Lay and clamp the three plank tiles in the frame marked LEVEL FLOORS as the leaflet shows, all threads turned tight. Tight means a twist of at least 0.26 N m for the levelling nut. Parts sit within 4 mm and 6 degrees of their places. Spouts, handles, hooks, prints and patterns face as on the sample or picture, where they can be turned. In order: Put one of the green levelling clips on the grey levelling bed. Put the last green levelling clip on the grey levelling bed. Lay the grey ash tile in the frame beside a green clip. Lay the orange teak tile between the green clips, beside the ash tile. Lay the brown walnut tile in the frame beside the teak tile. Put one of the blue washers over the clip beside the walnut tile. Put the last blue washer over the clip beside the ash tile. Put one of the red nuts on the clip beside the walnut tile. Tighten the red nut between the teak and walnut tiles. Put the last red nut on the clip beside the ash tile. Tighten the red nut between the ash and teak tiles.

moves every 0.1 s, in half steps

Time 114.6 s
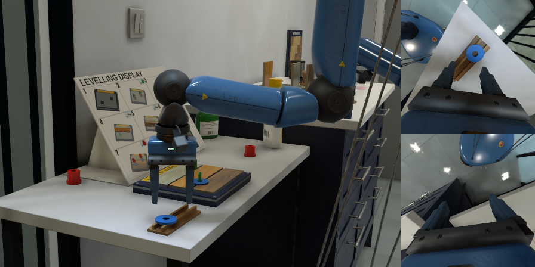C512 R606574625500600500433500426094e658537569 L488595499500600501400500495059e567541509

L486502460499490501500
L495500480499496499500
L499500493499498499500
hold
hold
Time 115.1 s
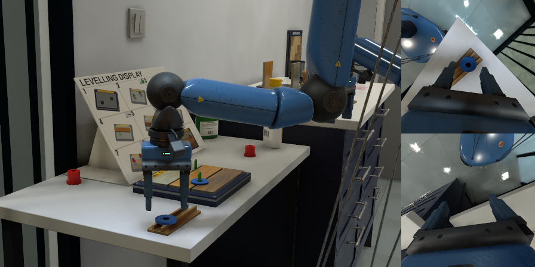C512 R606574625500600500433500426094e658537569 L486595493500600500400500490059e564541508

hold
hold
L500514500
L500526500
L500528500
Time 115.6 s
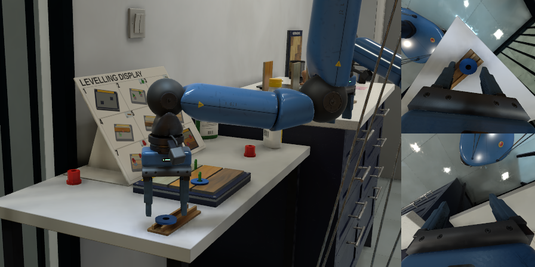C512 R606574625500600500433500426094e658537569 L486599493501600500400501490059e564541508

L500524500500500500497
L500514500
L500504500
L500502500499500501497
L500500500500500500497
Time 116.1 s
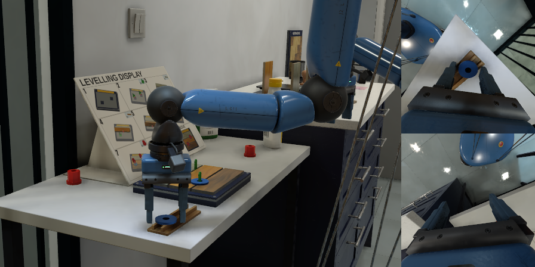C512 R606574625500600500433500426094e658537569 L486602493500600500400500490055e564541508

L500500500500500500497
L500500500500500500497
L501500501500500500497
L500500500500500500497
L500500500500500500497
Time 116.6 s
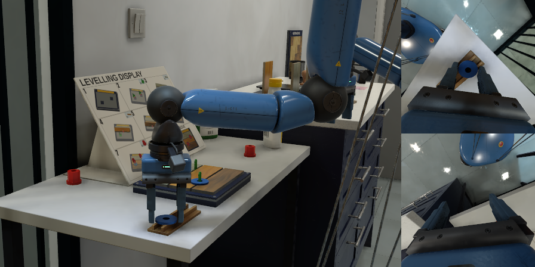C512 R606574625500600500433500426094e658537569 L486602493500600500400500490046e564541508

L500500500500500500497
L500500500500500500497
L501496501500500500497
L503478509500496500500
L503460520500492500497
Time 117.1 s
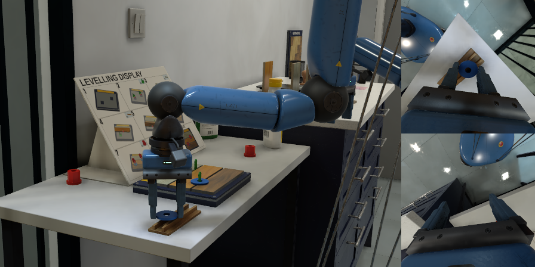C512 R606574625500600500433500426094e658537569 L486599495500600500401500488044e565541509

L508456548500482500500
L515462578500472500500
L519472594500466500500
L517482598501464501500
L517486598503464500500
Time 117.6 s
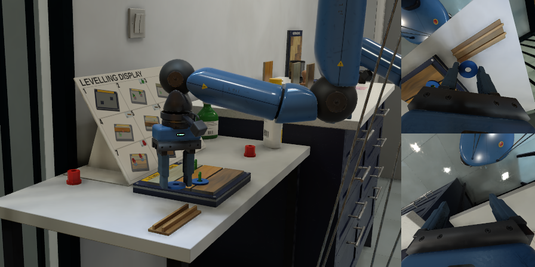C512 R606574625500600500433500426094e658537569 L490590518499600499408499460043e569541509

L517488598501464499500
L516488596501464499500
L516488596501464499500
L517492598503464500500
L519498599501464501500
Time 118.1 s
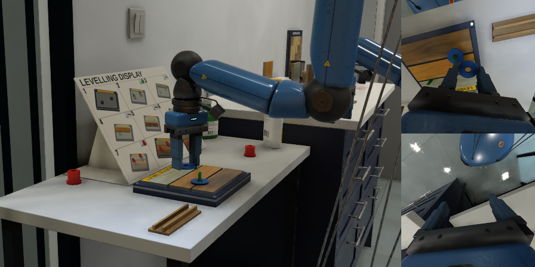C512 R606574625500600500433500426094e658537569 L495588545500600500427499431043e567541510

L517502598500464500500
L516504596501464499500
L516506596503464500500
L515508592503466500500
L511506571501474499500
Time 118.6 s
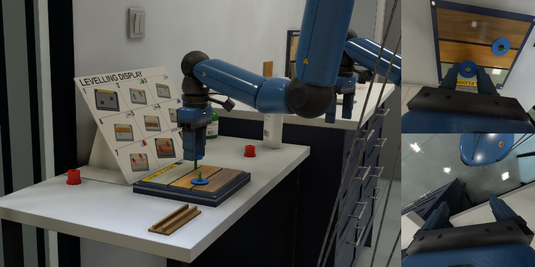C512 R606574625500600500433500426094e658537569 L500589570500600500453499412043e559540516

L508504545501484499500
L504502524503492500500
L501502510501496501500
L500500503500498500500
hold
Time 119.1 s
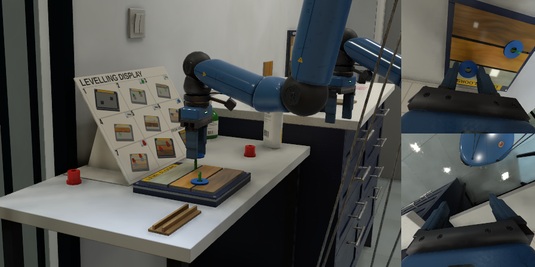C512 R606574625500600500433500426094e658537569 L500590575500600500459500409043e557540519

hold
hold
L500508500
L500516500
L501518499
L501518499
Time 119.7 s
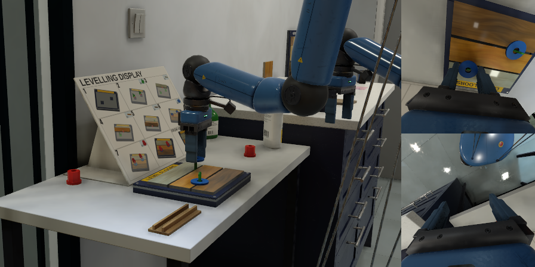C512 R606574625500600500433500426094e658537569 L500593575500600500459500409043e557540519

L500522500
L500526500
L500520500
L500514500
hold
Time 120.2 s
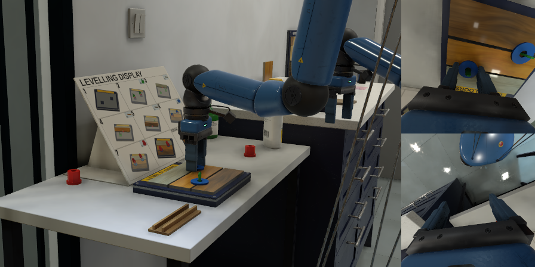C512 R606574625500600500433500426094e658537569 L500598575500600500459500409043e557540519

hold
hold
hold
hold
hold
L500500500500500500510
